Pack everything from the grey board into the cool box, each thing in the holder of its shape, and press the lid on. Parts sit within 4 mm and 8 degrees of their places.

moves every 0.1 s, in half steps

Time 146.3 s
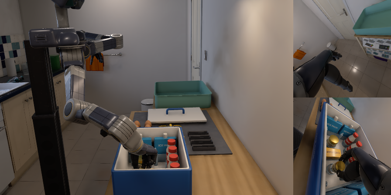C516 R491631459500600500553500585028t515526624i524569625m506568625r490543556l478541551e430582490 L397568757500600500442500418096t515512623i521394624m504394625r487393622l472396602e445527706

hold
hold
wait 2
R500498503
hold
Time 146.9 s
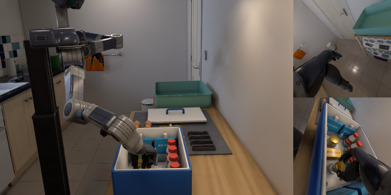C516 R491631459500600500553501585028t515526624i524569625m506568625r490543556l478541551e429582490 L397568757500600500442500418096t515512623i521394624m504394625r487393622l472396602e445527706

hold
hold
R496506501
R494514502e492504499
R494522502
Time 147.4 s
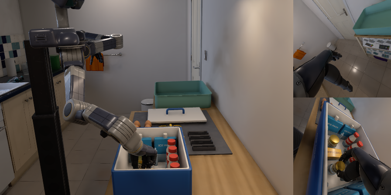C516 R491633460500600500553501585028t515526624i524569625m506568625r490543556l478541551e429583490 L397569757500600500442500418096t515512623i521394624m504394625r487393622l472396602e445527706

R497524500499500498500
R498522501
R497518500
R497510500
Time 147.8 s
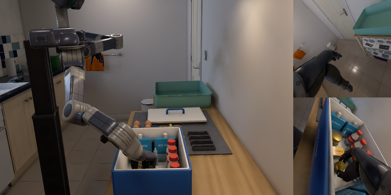C516 R490638460500600499553501585028t515526624i524569625m506568625r490543556l478541551e429584491 L397568757500600500442500418096t515512623i521394624m504394625r487393622l472396602e445527706

hold
hold
Rt502518495i499491497m499490496
Rt501506499i500497499m500497499
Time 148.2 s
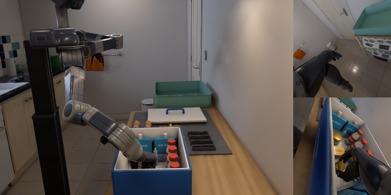C516 R490638460500600499553501585028t515525624i524569625m506568625r490543556l478541551e429584491 L397568757500600500442500418096t515512623i521394624m504394625r487393622l472396602e445527706

Rt500499500i500501500m500501500
Rt500498500i500502500m501502500
Rt500497500i500503500m500504500
Rt500496500i500504500m500504500
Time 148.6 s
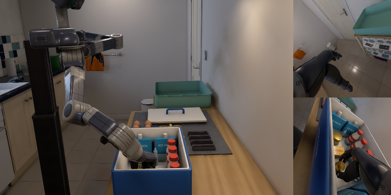C516 R490638460500600499553501585033t515523624i524571625m507571625r490543556l478541551e429584491 L397568757500600500442500418096t515512623i521394624m504394625r487393622l472396602e445527706

Rt500496500i499504500m500505500r500498504l500500503
Rm500503500l500499503
Rr500498507l501498506
Rr500500504l500499504
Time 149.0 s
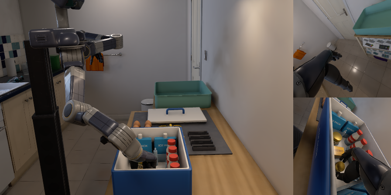C516 R490638460500600499553501585041t515519624i523575625m506575625r490541560l478540554e429584491 L397568757500600500442500418096t515512623i521394624m504394625r487393622l472396602e445527706

R498496501r500500503l500500503
R498484501r500500502l500500502
R497466500
R499440498r500500502
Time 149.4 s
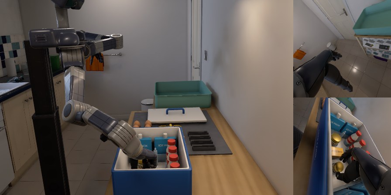C516 R490635460500600499553501585041t515519624i523575625m506575625r490541564l478540558e428583491 L397568757500600500442500418096t515512623i521394624m504394625r487393622l472396602e445527706

R500416500l501500501
R498400501r500500502
R497396500r500499501
R497392500l500500501e504464478
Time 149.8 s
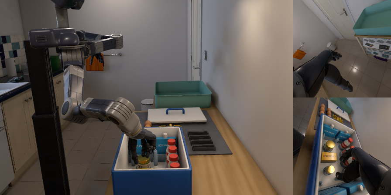C516 R490614460500600499553501585041t515519624i523575625m506575625r490541566l479539559e428580488 L397568757500600500442500418096t515512623i521394624m504394625r487393622l472396602e445527706

R498392501e505458475
R498396501e498448467
R498404501e490440464
R497426500e488446471
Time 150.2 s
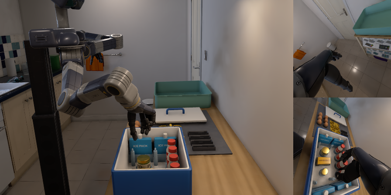C516 R491594460500600499553501585041t515519624i523575625m506575625r490540566l479539560e427569481 L397569757500600500442500418096t515512623i521394624m504394625r487393622l472396602e445527706

R497454500e493460480
R497478500e496480490
hold
hold
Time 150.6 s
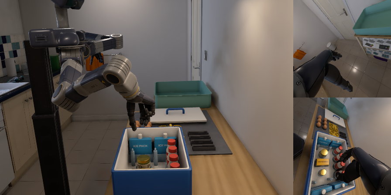C516 R491586460500600499553501585041t515519624i523575625m506575625r490540566l479539560e425564478 L397569757500600500442500418096t515512623i521394624m504394625r487393622l472396602e445527706

hold
R498500501
hold
R498508501e503508500 L496510501e500508500
R497524500e502522499 L497524500e502524499
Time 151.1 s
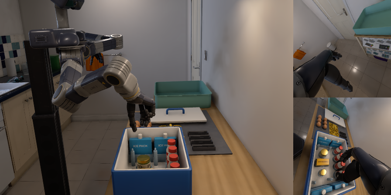C516 R491587460500600499553501585041t515519624i523575625m506575625r490540566l479539560e425564479 L396570757500600500442500418096t515512623i521394624m504394625r487393622l472396602e445528706

R497540500e500536500 L498540501e502540499
R497548500e501544502 L498550501e502546499
R498544501e501542502 L497546500e502542499
R498538501e502538499 L497540500e502540499
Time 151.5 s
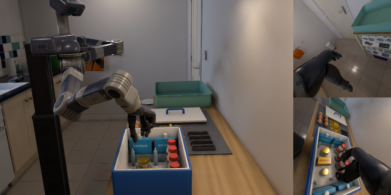C516 R491597460500600499553501585041t515519624i523575625m506575625r490540566l479539560e425573479 L397580757500600500443500418096t515512623i521394624m504394625r487393622l472396602e445537706

R497534500e502536499 L497536500e502538499
R497534500e502536499 L497536500e502538499
R497534500e502536499 L498534501e500536500
R497526500e503532497 L498526501e500532500
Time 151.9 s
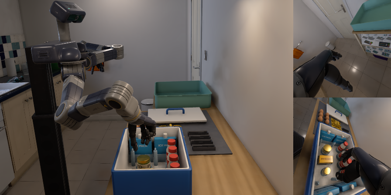C516 R491605460500600499553501585041t515519624i523575625m506575625r490540566l479539560e425582479 L397588757500600500442500418096t515512623i521394624m504394625r487393622l472396602e445545706

Re503516497
hold
L496500501
hold
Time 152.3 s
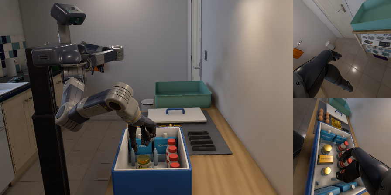C516 R491606460500600499553501585041t515519624i523575625m506575625r490540566l479539560e425584478 L396588757500600500442500418096t515512623i521394624m504394625r487393622l472396602e445547706

hold
R498500501
Re491488492
Re477474486
Re476468484
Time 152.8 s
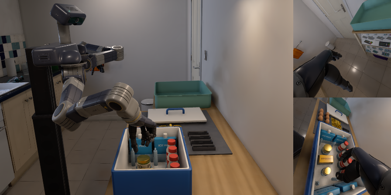C516 R491606460500600499553501585041t515519624i523575625m506575625r490540566l479539560e423581477 L397588757500600500442500418096t515512623i521394624m504394625r487393622l472396602e444547706

R497498500500500500500e480466486
Re480466489
Re480464489
Re482468492
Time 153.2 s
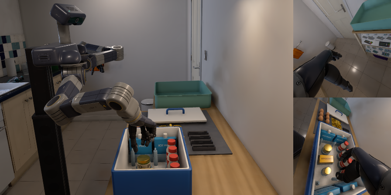C516 R491606460499600499553501585041t515519624i523575625m506575625r490540566l479539560e418573474 L396588757500600500442500418096t515512623i521394624m504394625r487393622l472396602e444547706

hold
hold
hold
R499488508500504500500t500505500i500495500m500495500
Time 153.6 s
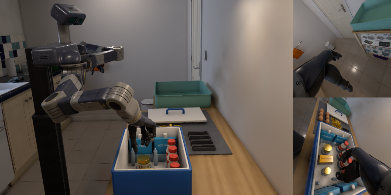C516 R491606460500600499553501585041t515519624i523575625m506575625r490540566l479539560e417571474 L396588757500600500442500418096t515512623i521394624m504394625r487393622l472396602e444547706

R503478519500510500500
R511478546500516500500i500495500m500495500
R519486576502518499500t500504500i500495500m500495500e476518503
R524496595502518499500t500504500i500497500e480522504
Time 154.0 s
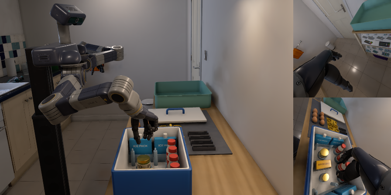C516 R494602469500600499562501579030t515524624i523569625m506569625r490540566l479539560e414573474 L396588757500600500442500418096t515512623i521394624m504394625r487393622l472396602e444547706

R525504602500518500500t501506499i500497499m500497499l500500499e487526506
R528508606500518500500t500502500i500499500m500499500l500499500e495526507
R528510606502520499500t500504499i500497500m500497499l500500499e501522507
R527510604502520499500t500498500i500502500m500501500l501500500e507516505
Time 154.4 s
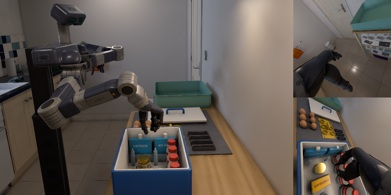C516 R500604492499600499572501569023t515528624i523566625m506566625r490540566l478539559e412578475 L397588757500600500442500418096t515512623i521394624m504394625r487393622l472396602e445547706

R527510604502520499500t500499500i500501500m500501500e517512504
R527510604502520499500t500498501l500500501e527508503
R527510604502520499500e535504504
R527510604502518499500e546500505
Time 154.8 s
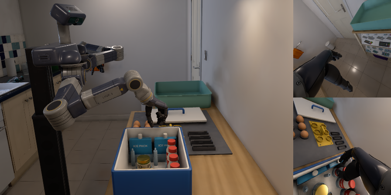C516 R506606515499600499582501558025t515527624i523567625m506567625r490540566l479539560e418580476 L396588757500600500442500418096t515512623i521394624m504394625r487393622l472396602e444547706

R527510604502518499500e556496507
R527510604502518499500e567494511
R527510604502516499500e574496515
R527512604502514499500e582498524
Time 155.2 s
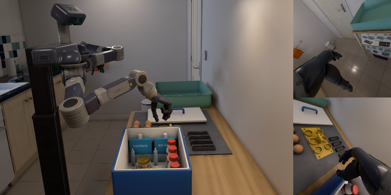C516 R513609538500600500588501547025t515527625i523567625m506567625r490540566l478539560e432578478 L396589757500600500442500418096t515512623i521394624m504394625r487393622l472396602e444547706

R525516602500514500500e588496532
R527520601500516500500e592498542
R527522601502518499500e590502552
R527524601502520499500
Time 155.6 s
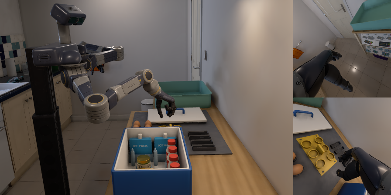C516 R519613560499600500593501536025t515527625i523567625m506567625r490540566l478539560e451578487 L397588757500600500442500418096t515512623i521394624m504394625r487393622l472396602e444547706

R525530600502522499500
R524538595502524499500
R522548589500526497500e566520586
R520560575499530498500e552522582
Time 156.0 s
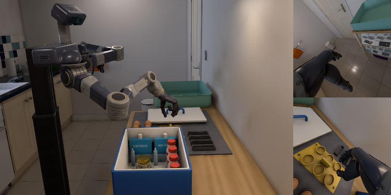C516 R525622581500600500598500519025t515527625i523567625m506567625r490540566l478539560e468582504 L397589757500600500442500418096t515512623i521394624m504394625r487393622l472396602e444547706

R516566558500530500500e536528575
R508558533502524499500e518528551
R502540511502516499500e505520527
R498518501502508499500
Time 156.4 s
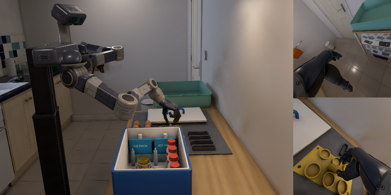C516 R528634590500600500600500501025t515527625i523567625m506567625r490540566l478539560e473587515 L397589758500600500442500418096t515512623i521394624m504394625r487393622l472396602e444547706

R497504497
hold
hold
hold
hold
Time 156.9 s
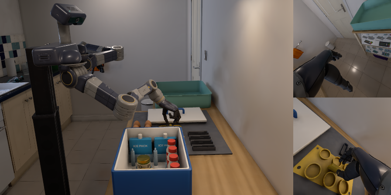C516 R528635590500600500600500500025t515527625i523567625m506567625r490540566l478539560e473587516 L396589758500600500442500418096t515512623i521394624m504394625r487393622l472396602e444547706

R499498496
hold
hold
hold
R499506496500502500500
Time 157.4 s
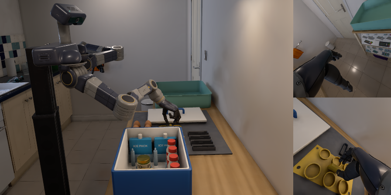C516 R528634590500600500600500500025t515527625i523567625m506567625r490540566l478539560e473587515 L396589757500600500442500418096t515512623i521394624m504394625r487393622l472396602e444547706

R499516496
R500526497
R499530498t500505500i500497500m500496500
R497526497t500506500i500496500
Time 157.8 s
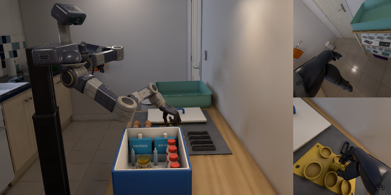C516 R528640590500600500600500500021t515529625i523566625m506565625r490540566l478539560e472590516 L396589757500600500442500418096t515512623i521394624m504394625r487393622l472396602e444547706

R497518497t500506500i500496500m500495500
R497510497t500505500i500496500m500495500
R499504498t500503500i500496500
Rt500499499i500496500m500495500
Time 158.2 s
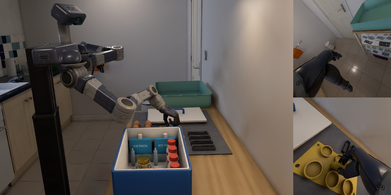C516 R528642590500600500600500500013t515533625i523561625m506560625r490540566l478539560e471591516 L396589757500600500442500418096t515512623i521394624m504394625r487393622l472396602e444547706

Rt500499499i500496500m500495500
Ri500495500m500495500
Ri500495500m499500500
Ri500495500m500501500
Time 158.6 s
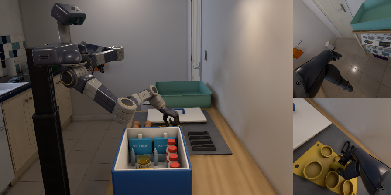C516 R528642590500600500600500500010t515531624i524556626m506556626r490540566l478539560e471591516 L397589758500600500442500418096t515512623i521394624m504394625r487393622l472396602e444547706

Rt500504499i500498499m500497499
Rt501514496i499494497m500492497r500500498l501500498
Rt502522492i497490495m499488494r500500497
Rt503525491i497488495m499488494l501500497
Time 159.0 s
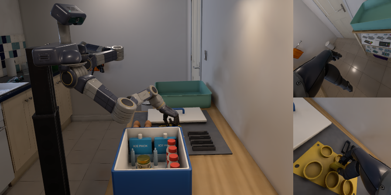C516 R528642590500600500600500500007t515533624i523555625m506555625r490540564l479539558e471591516 L396589757500600500442500418096t515512623i521394624m504394625r487393622l472396602e444547706

R496498498r500500497l501500497
Rr500500497
Rm499488494l500500498
Rr500500497l500500498
hold
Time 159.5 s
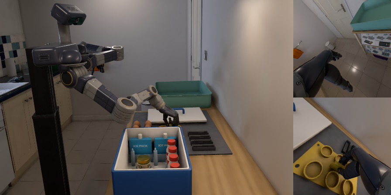C516 R528642590500600500600500500006t515534624i523555625m506555625r491540560l479539555e471591516 L396589757500600500442500418096t515512623i521394624m504394625r487393622l472396602e444547706

R499492498r500501497l500501498
R499480498e508486501
R499462498e513478500
R497446497r499501499l500501498e513474500
